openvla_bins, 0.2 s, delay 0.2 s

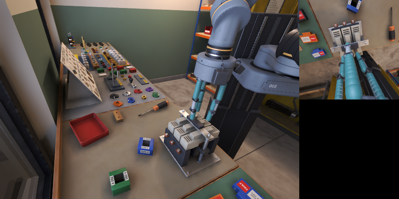R 174 48 508, -5 84 54, -83 -34 45, 47. Base. Camera 1345, 4 -84 -54

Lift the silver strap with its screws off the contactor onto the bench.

128 136 134 128 129 129 94 128 128 128
